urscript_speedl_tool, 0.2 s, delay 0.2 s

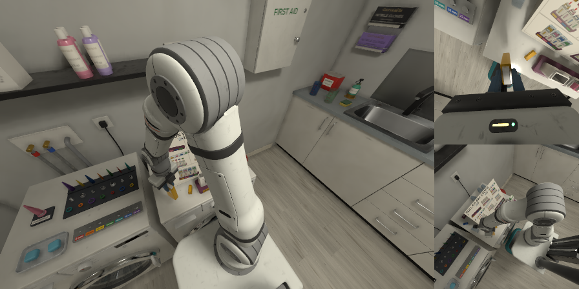R -216 593 324, -3 100 -1, 51 2 86, 21. Base. Camera 787, 0 71 70, 100 0 0

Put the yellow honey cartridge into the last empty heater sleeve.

speedl(in_tool([-0.103, 0.148, -0.083, 0.01, -0.01, -1.13]), a=5)
rq_move(254)
set_base([0.000, 0.000, 0.00])
